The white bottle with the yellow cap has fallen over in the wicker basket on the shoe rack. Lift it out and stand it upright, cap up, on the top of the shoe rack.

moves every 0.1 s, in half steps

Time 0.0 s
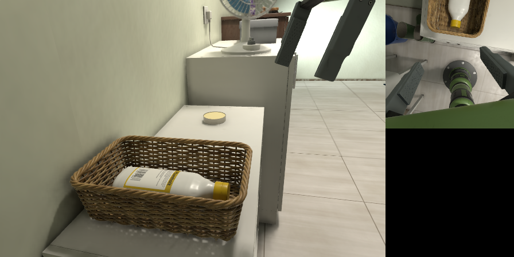C523 R535518341466594496488500599104

hold
R485504504500504503500
R460512507498508507500
R431522514496516511500
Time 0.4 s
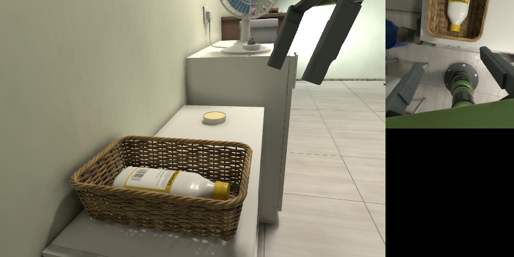C523 R530519341463593496491501600104

R407530519494524515500
R394536522493528518500
R390542522494528522500
R392548523494528522500
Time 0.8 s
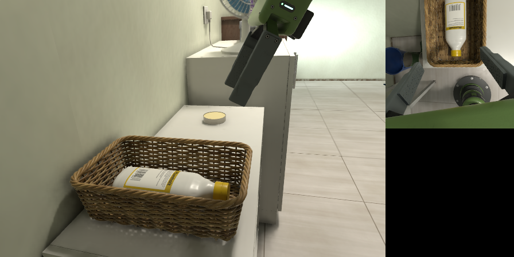C523 R510527345452588500509506599104

R398554524496528521500
R408558521497526520500
R423560517498522517500
R446554511500516513500
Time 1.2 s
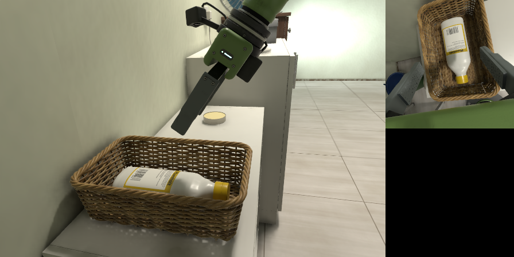C523 R493538349442581506525510596104

R465546506
R482532503500504503500
hold
hold
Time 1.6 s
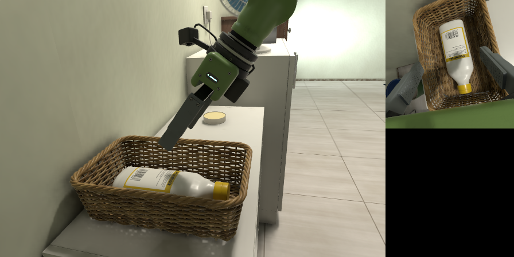C523 R489543350441580508527511596104

hold
R494520502
R484544505
R476572508
R472584509503500500500
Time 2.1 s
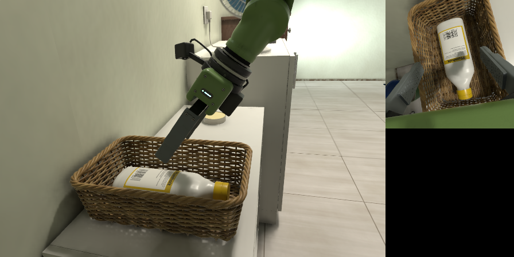C523 R487551351441580508527511596104

R474590509
R478584507
R484570505
R488554504
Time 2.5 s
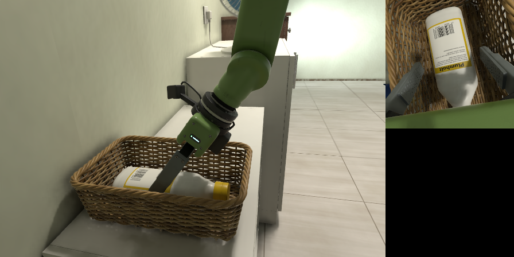C523 R482567352441580509527510596104

R492538503
R496526501
R497514500
hold
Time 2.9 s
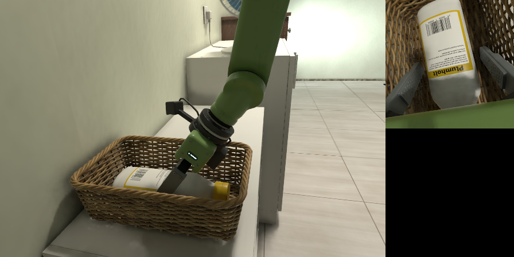C523 R481573353441580509527510596104

hold
R500500500500500500460
R500500500500500500460
R500500500500500500460
hold
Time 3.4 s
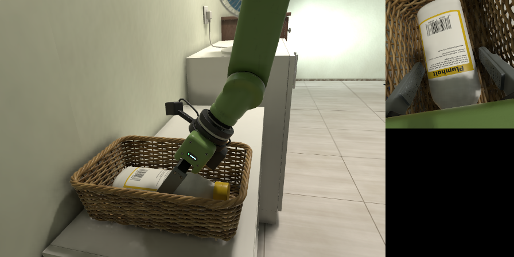C523 R481573352441580509527510596094

R500500500500500500460
R500500500500500500460
R500500500500500500490
R500500500500500500490
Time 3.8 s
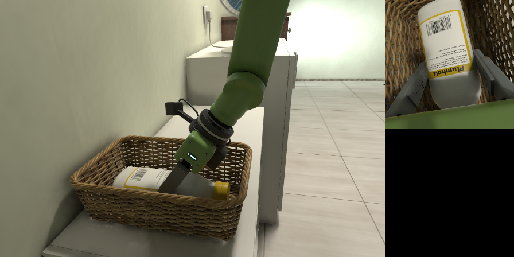C523 R481573352441580509527510596078

R500500500500500500490
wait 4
R501472502
R502442503
R503404508
